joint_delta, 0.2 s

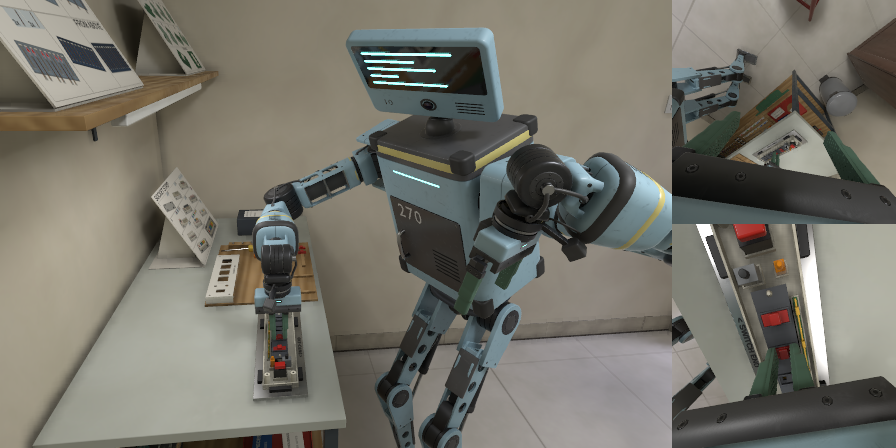R joints 85 23 -85 89 -112 85 0, 481 -86 48, -1 0 -100, 91 -41 0, 17. L joints 10 94 34 119 116 -99 -44, 341 401 363, 5 -25 -97, 98 18 0, 110. Torso joints 463. Base. Camera 881 819 715, -49 -79 -35, -85 52 2

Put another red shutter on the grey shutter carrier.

R509503506511509512505500 B500500500
